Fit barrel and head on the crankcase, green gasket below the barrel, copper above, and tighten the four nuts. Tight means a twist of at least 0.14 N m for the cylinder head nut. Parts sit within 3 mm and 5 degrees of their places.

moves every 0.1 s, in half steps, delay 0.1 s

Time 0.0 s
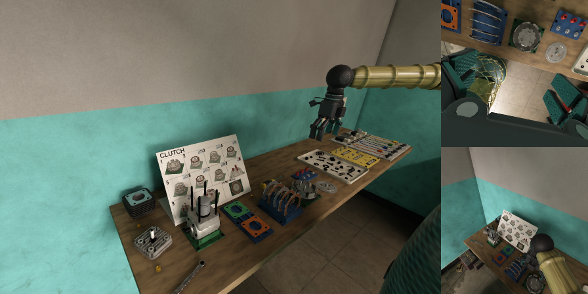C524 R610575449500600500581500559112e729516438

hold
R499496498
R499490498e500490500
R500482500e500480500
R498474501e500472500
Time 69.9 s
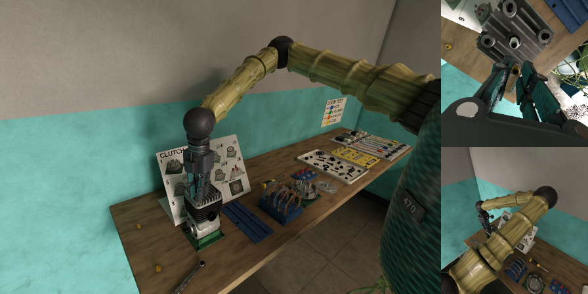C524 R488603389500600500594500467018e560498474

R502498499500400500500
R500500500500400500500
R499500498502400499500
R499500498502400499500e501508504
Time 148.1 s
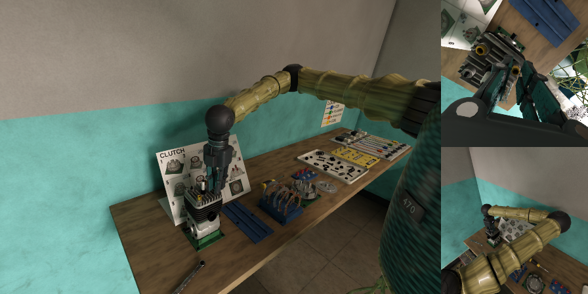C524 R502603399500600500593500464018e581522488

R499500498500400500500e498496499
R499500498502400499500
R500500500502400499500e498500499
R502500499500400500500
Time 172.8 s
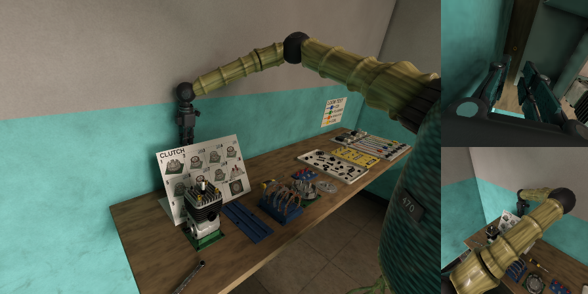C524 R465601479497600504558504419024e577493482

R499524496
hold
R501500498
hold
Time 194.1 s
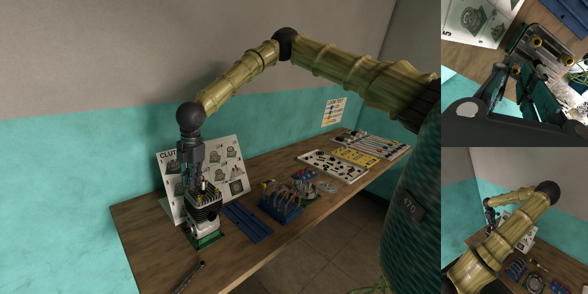C524 R480603403500600500590500457018e562492473

R500500500502398499500
R500500500500400500500
R499500498500402500500e504514507
R499500498500402500500
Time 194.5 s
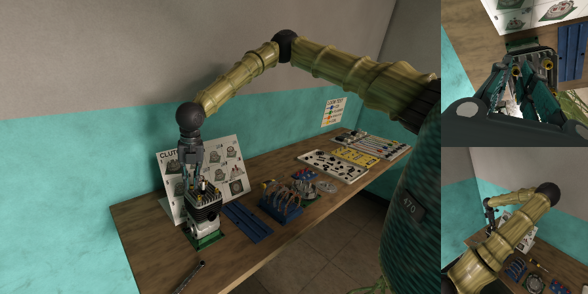C524 R480603403500600500595500532018e563494474

R500500500502400499500
R500500500502400499500
R501504498500400500500
R501506498500414500500e502516506
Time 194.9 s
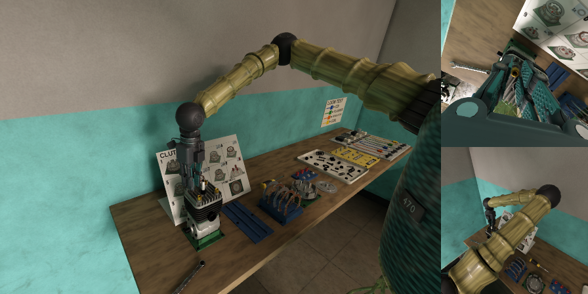C524 R480603403500600500554500584018e563495475

R500508500502438499482
R500506500500464500500
R499502498500486500500
hold
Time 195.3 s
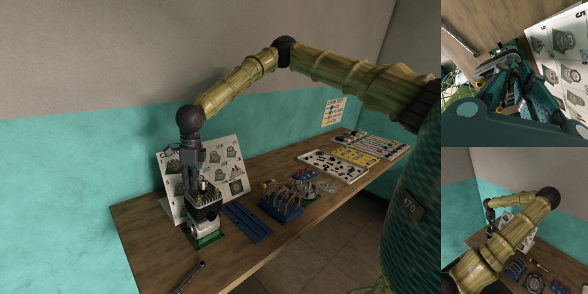C524 R481605403500600500507500600009e563498476

hold
hold
R498500499500544500500
R498500499500586500500
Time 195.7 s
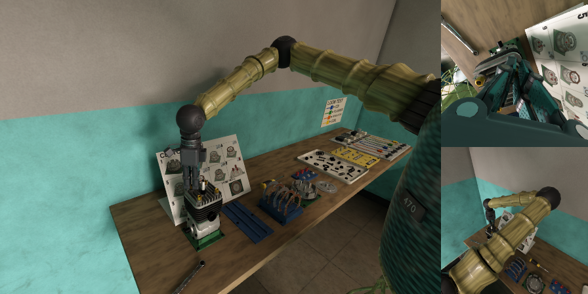C524 R481605403500600500511500599008e563498475

R498500499500600500500
R498500499501602502500
R498500499501602502500e499496498
R498500499498602501500
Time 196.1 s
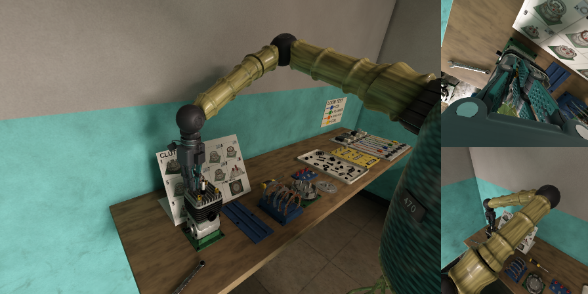C524 R481605403500600500575500566008e562496475

R498500499499604502500
R497500497501602502500
R497500497500604500500
R497500497498602501500
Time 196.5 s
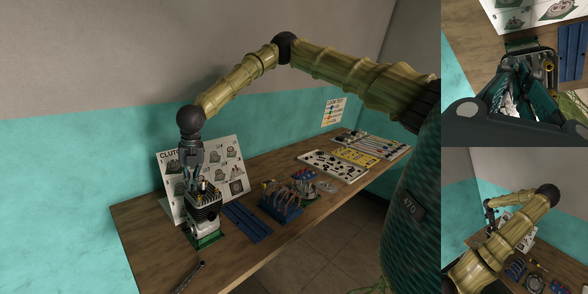C524 R481605403500600500600500495008e562494474

R497500497501602502500e497494497
R498500499501604502500
R498500499499602502500
R497500497498602501500
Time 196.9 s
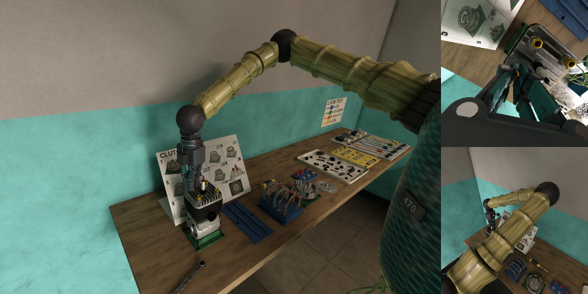C524 R481605403500600500569500427008e561492473

R497500497498604501500
R497500497499604502500
R498500499501602502500
R498500499501602502500e499490496
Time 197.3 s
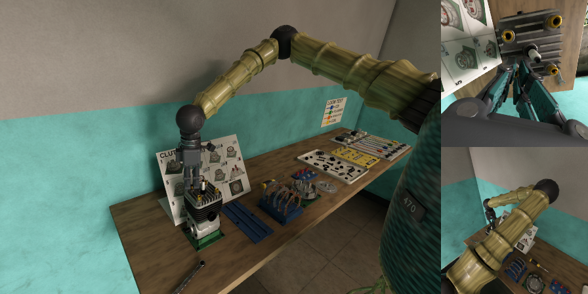C524 R481605403500600500499500400008e560488471

R498500499501602502500
R498500499501602502500
R497500497501602502500
R497500497501602502500
